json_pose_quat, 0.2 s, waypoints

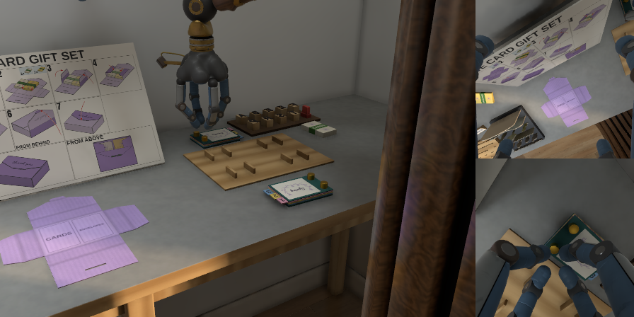R 798 -89 71, 0 0 -100, -2 -100 0, 23, tips 0 -21 179, 21 0 178, 0 21 179, -21 0 179. L 773 241 405, 4 -2 -100, 32 -95 3, 195, tips 0 110 179, 110 0 179, 0 -110 179, -110 0 179. Camera -255 396 470, 80 -44 -40, -48 -87 0
{"right": {"position": [0.798, -0.089, 0.071], "rotation": [0.002, 1.000, -0.008, -0.001], "gripper": 0.023, "thumb": [0.000, -0.021, 0.179], "index": [0.021, 0.000, 0.178], "middle": [0.000, 0.021, 0.179], "ring": [-0.021, 0.000, 0.179]}, "left": {"position": [0.773, 0.241, 0.405], "rotation": [0.013, 0.986, 0.163, 0.020], "gripper": 0.195, "thumb": [0.000, 0.110, 0.179], "index": [0.110, 0.000, 0.179], "middle": [0.000, -0.110, 0.179], "ring": [-0.110, 0.000, 0.179]}}

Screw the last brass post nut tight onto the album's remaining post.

{"right": {"position": [0.798, -0.088, 0.068], "rotation": [0.001, 0.997, 0.079, -0.001], "gripper": 0.019, "thumb": [0.000, -0.017, 0.179], "index": [0.018, 0.000, 0.178], "middle": [0.000, 0.018, 0.179], "ring": [-0.017, 0.000, 0.179]}, "left": {"position": [0.774, 0.241, 0.405], "rotation": [0.013, 0.986, 0.163, 0.019]}}
